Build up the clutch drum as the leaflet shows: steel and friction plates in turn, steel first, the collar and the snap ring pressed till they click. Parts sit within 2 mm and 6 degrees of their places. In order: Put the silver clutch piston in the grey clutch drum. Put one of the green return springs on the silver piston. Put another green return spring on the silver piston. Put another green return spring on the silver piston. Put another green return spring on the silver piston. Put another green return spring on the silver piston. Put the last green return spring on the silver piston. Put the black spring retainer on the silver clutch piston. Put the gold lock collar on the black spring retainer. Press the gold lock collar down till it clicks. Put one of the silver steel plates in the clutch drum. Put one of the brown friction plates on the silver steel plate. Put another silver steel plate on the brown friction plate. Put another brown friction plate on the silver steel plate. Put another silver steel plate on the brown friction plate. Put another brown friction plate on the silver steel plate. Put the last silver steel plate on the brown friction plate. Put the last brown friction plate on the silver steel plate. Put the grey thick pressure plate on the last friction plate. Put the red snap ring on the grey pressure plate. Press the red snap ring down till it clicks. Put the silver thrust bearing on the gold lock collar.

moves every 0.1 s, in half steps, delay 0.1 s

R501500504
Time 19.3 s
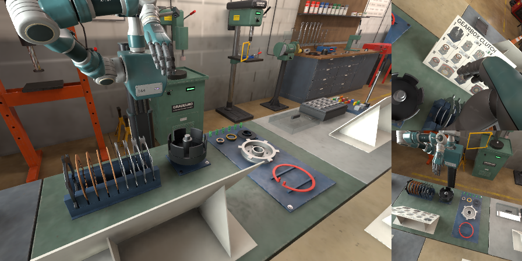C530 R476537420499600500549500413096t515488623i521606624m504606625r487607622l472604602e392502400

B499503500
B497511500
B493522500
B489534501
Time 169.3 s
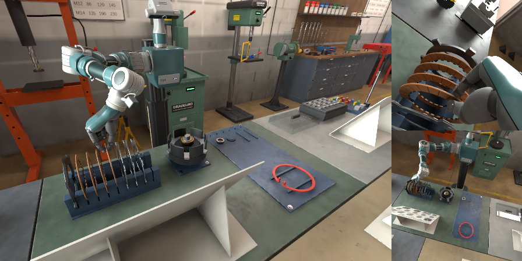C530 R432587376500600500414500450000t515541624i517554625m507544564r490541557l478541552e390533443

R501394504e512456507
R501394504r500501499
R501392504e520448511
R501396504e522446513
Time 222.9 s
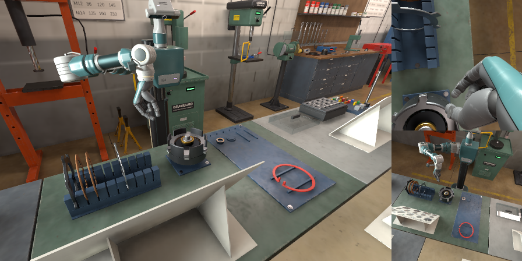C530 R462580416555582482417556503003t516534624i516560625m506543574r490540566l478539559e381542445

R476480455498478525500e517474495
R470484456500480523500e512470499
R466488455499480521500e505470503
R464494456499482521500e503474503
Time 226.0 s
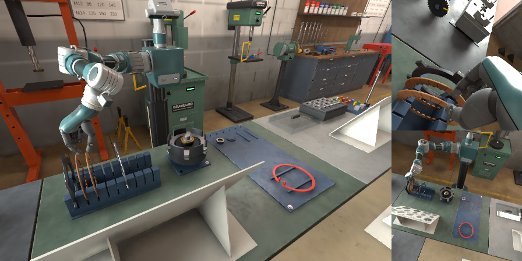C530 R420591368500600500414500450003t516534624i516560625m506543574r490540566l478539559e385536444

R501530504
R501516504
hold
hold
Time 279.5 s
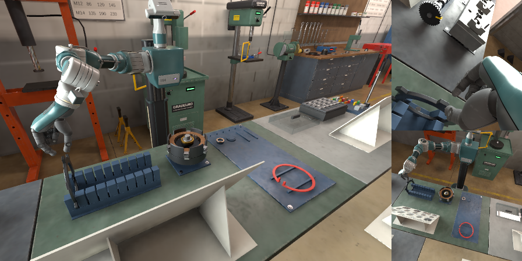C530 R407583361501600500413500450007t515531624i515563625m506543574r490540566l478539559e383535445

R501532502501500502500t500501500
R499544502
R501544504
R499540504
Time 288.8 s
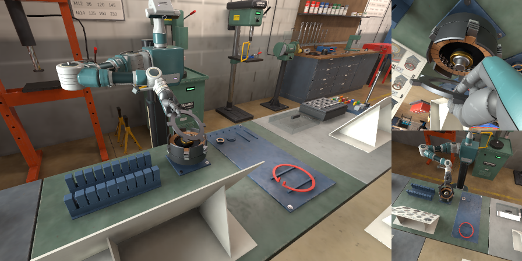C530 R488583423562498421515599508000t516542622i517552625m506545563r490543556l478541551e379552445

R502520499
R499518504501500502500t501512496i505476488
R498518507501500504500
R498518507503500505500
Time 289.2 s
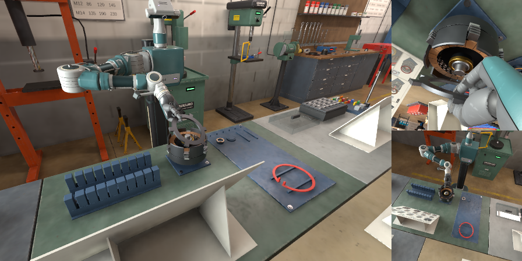C530 R488587422562499422513599510000t516541622i517551625m506545563r490543556l478541551e379553445

R496516507504500507500e502492499
R495516505504500509500t502514495i505478489e504492499
R496516507504500509500t502515494i504479489
R495516505507498511500
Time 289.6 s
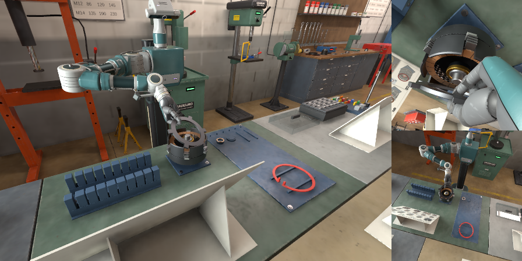C530 R487591423562504422508599512000t516540623i517549624m506545563r490543556l478541551e380553445

R495516505507496511500t502518493i504481491
R497518505507496513500
R497518505507496513500
Rt502518493i504479490
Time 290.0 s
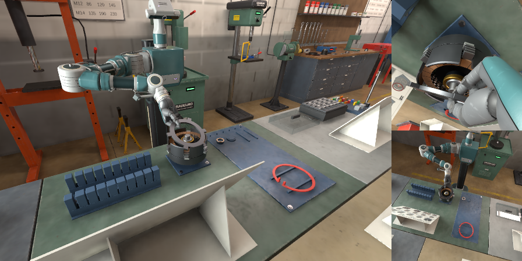C530 R486595424563513424500599517000t516542623i517550625m506545563r490543556l478541551e380552445

hold
hold
R499506504502500506500t502518492
R498512507505498511500
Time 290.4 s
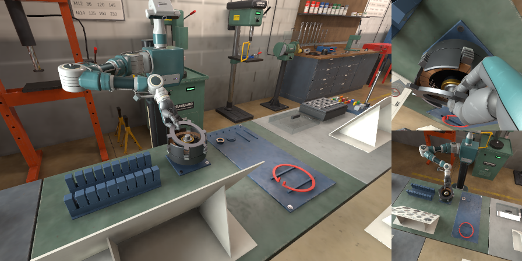C530 R486596424563516424497598518000t515542623i517551625m506545563r490543556l478541551e381552445

R496514507507498513500
R495514505507498513500i504478489
R497514505507496513500
R496518507508494514500
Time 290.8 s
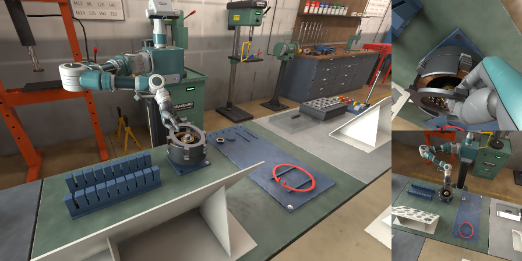C530 R485599424563526427487596523000t515542623i517551625m507544560r490543556l478541551e382551444

R495520505506494515500
R493522506506496515500
R493524506505496513500
R493526506505496513500
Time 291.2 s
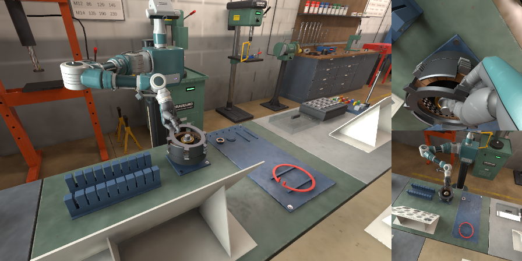C530 R485601425563534430479594526000t515542623i517551625m507542557r490543556l478541551e384550443

R493524506e501498498
hold
hold
hold
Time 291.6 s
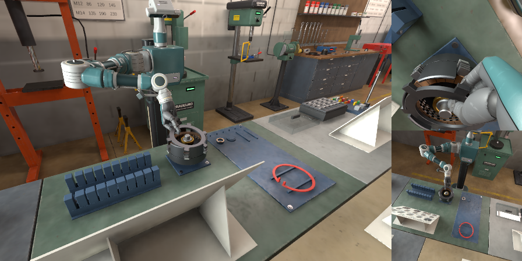C530 R485602425563537432475593528000t515542623i517551625m507542556r490543556l478541551e385548442

R493512504
R495504505498500501500
R497500505498496501500
R499498504498492501500
R497500505498486501500
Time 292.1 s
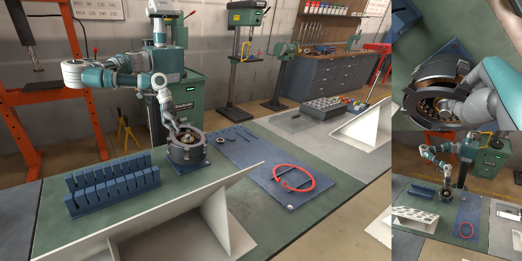C530 R485601425564539434474592528000t515543623i517551625m507543559r490543556l478541551e384548443

R495500503498482501500
R495502503498480501500
R494502502498478501500
R494504502498478501500
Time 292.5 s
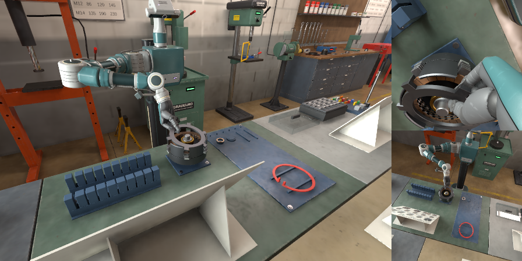C530 R485601425572539443470592525000t515543623i517551625m507544561r490543556l478541551e380548445

R494502502499480502500
hold
R497502503
R497502503498498499500
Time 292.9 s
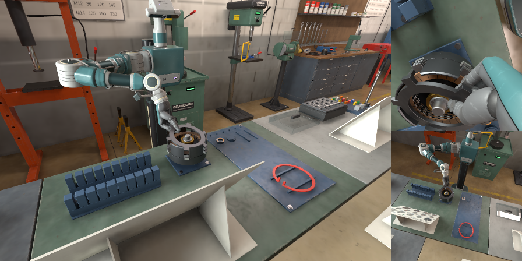C530 R485601426577540449467592522000t515542623i517551625m507544561r490543556l478541551e379548446

hold
hold
R497502503500500500500t502513495i503483493m500501501
Rt501505498i501494498
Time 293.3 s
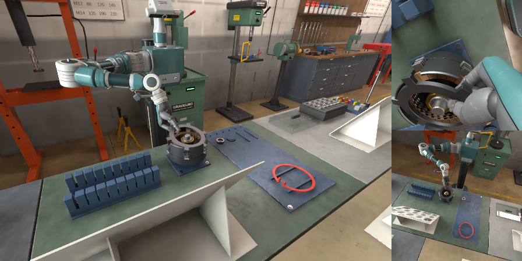C530 R485601426577539450467592522000t515542623i517551625m507544561r490543556l478541551e378548446

Rt500499500i500501500m500500501
Rt500499500m500499500
Rt500498500i500501499m500500499
Rt500498500i500501499m500500499
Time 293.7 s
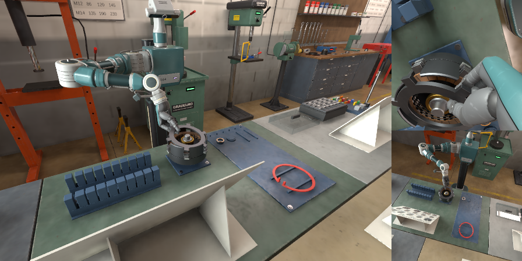C530 R484601426577539450467592522000t515540623i517554626m507544562r490543556l478541551e378548446

Rt500496500i500505499m500500502r500499501l500499501
R501498502t500496501i499507500m500499505r500498504l500499504
Rt500496501i499507500m500499511l500499503
Rt500497501r500499507l501499506
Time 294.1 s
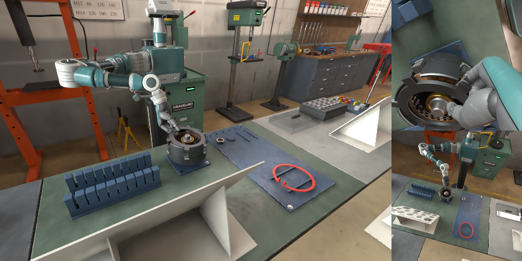C530 R484601426577539450467592522001t515536624i516562625m507543566r490541559l478540554e378548446

Ri499501500m499501508
R499500504t500498500i500497499m499501508r500500504
R498502507i500495499m499502508r500500502l500500502
R496506507t500499500i500494499m500502506r500500502
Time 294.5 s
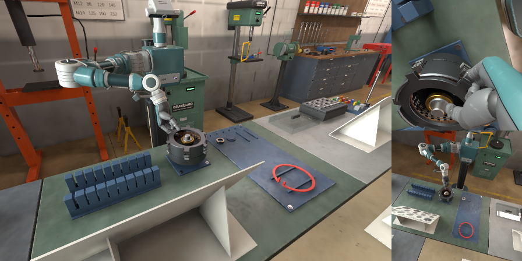C530 R484602426577539450467592522005t515533624i515565626m506543578r490541565l479540559e378548446

R496506507i500494499m500502504
R495506505i500494499
R495506505i500494499m500501502
Ri500495499
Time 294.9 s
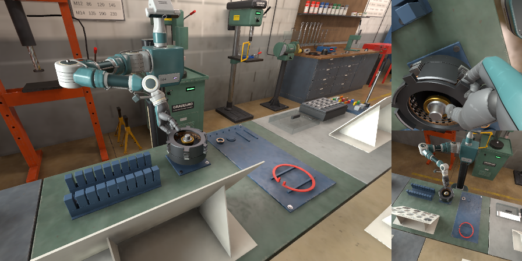C530 R483603426577539450467592522004t515533624i515561626m506544580r490541566l479540559e377549446

Ri500496499m500501501
Rm500501500
Rm500500499
R497500505t500498500i500500499m499500498
R490500509m499500497
R481500513i499501499m500500497
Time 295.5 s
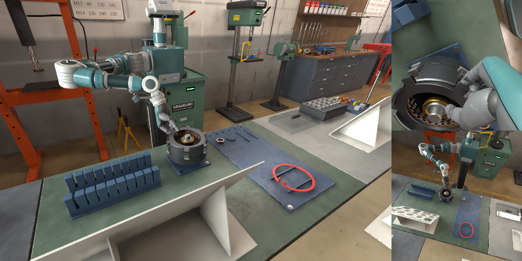C530 R483603427577539450467592522005t515532624i516558625m506545578r490541566l479540559e376549447

R475500517i499503500m500500496
R475498517i499502500m500499498
R478498518m500499499
R480498518m500499499
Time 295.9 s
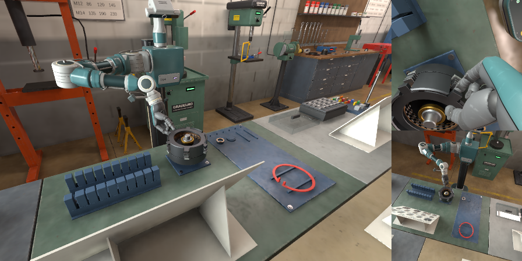C530 R477603430577539450467592522007t515531624i515563625m506545575r490541566l479540559e371550450

R478498518m500499499
R479498516
R486498510
hold
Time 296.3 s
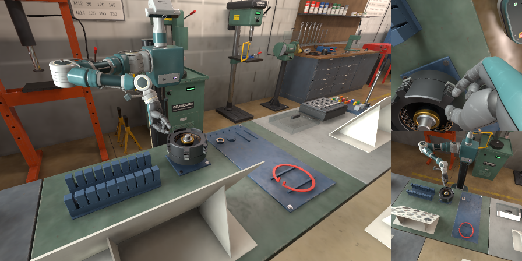C530 R473603432577539450467592521006t515531624i515562625m506544575r490541566l479540559e367550453

hold
hold
R501500504
hold
R499492504497494505500t500493500i500507500
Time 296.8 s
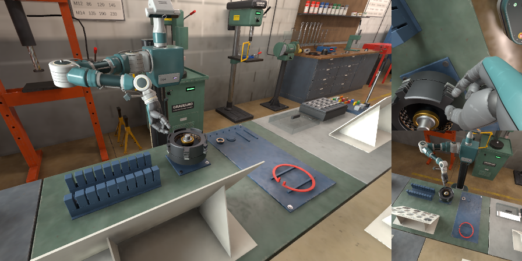C530 R473603432577539450467592522006t515531624i515562625m506544575r490541566l479540559e367550453

R497478503496482516500t500488500i500513500
R497466503495474522500t500488500
R497462503496472524500e507474496
R499464502494472524500e517472494
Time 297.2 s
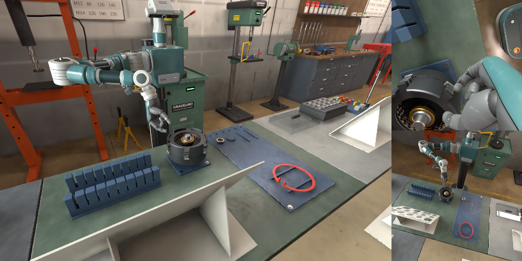C530 R472598433578548460453587513024t515519624i516574625m506544574r490541566l479540559e368547452

R502468501494474524500
R506470498494474524500
R510474497494474524500
R515478494494472526500
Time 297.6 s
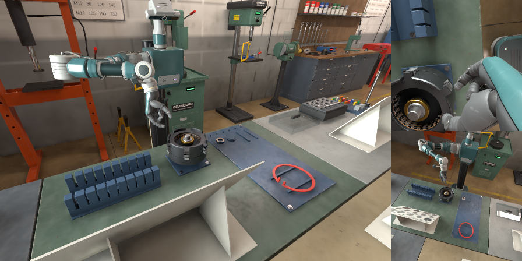C530 R473593432575560473438578498026t515518624i516575625m506544574r490541566l479540559e373542450

R521480493494470526500
R526482489494470526500
R529486486492470527500
R531488486492472527500
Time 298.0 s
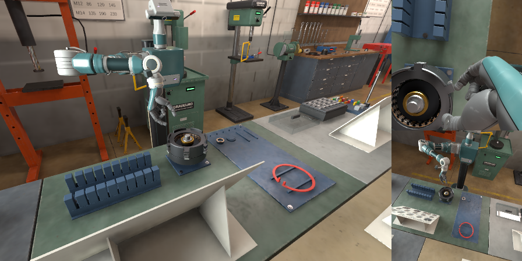C530 R477590430567572486426565481026t515518624i516575625m506544574r490541566l479540559e383537445

R532490488492472527500
R532490488494472524500
R534492487494472524500
R534492487494472524500
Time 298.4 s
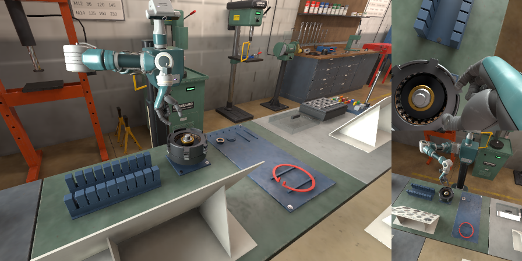C530 R483589427555583495422550463026t515518624i516575625m506544574r490541566l479540559e395533441

R534492487492472525500
R532490488492472525500
R532490488492472525500
R532490488494472524500e557476498
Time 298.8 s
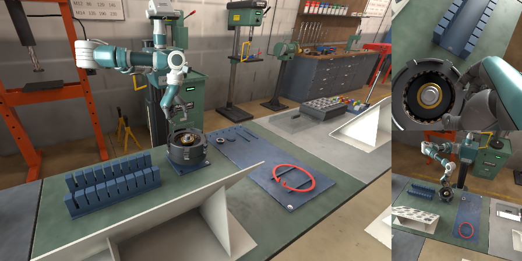C530 R489587424540592500424534445026t515518624i516575625m506544574r490541566l479540559e407529440

R534492487494472526500e558476499
R534492487494472524500e558482501
R534494489492472525500e556490502
R532492490492472525500
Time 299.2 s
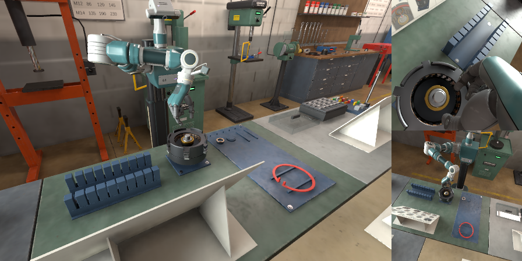C530 R495586421523597503432518429026t515518624i516575625m506544574r490541566l479540559e419525440

R532492490494472524500
R532492490494472524500
R534492489492472525500
R527494493493478520500
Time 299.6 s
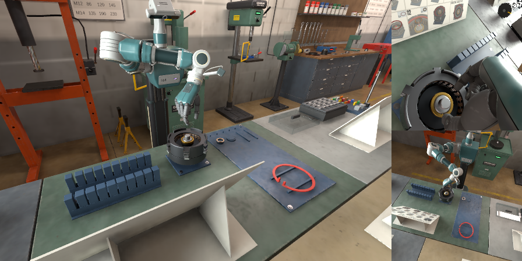C530 R501585418505600501446504416026t515518624i516575625m506544574r490541566l479540559e430523441

hold
R502498501499498502500
hold
hold
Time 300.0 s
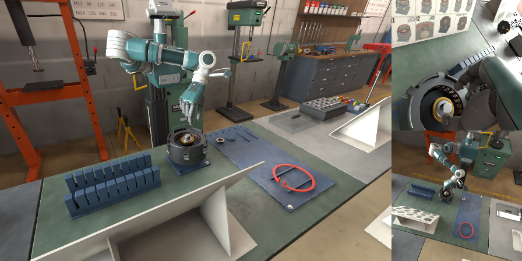C530 R502585417500600500450500413026t515518624i516575625m506544574r490541566l479540559e433522442

B502503500
B506511500
B513524500
B520537500
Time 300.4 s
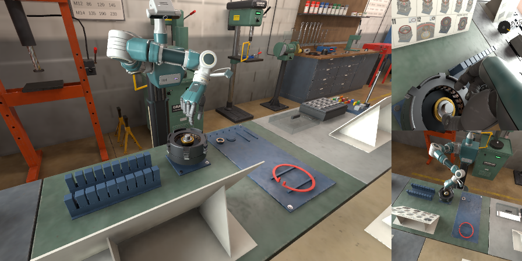C530 R506585417501600500450500414026t515518624i516575625m506544574r490541566l479540559e438522442

B526547501
B529553501
R499498502 B531557501
B531557500
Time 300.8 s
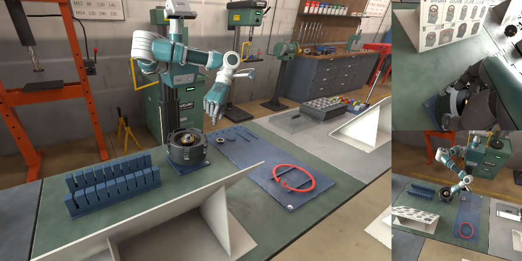C530 R535585418500600500450500413026t515518624i516575625m506544574r490541566l479540559e462522443

B529554500
B526547500
B521538501
B515526501
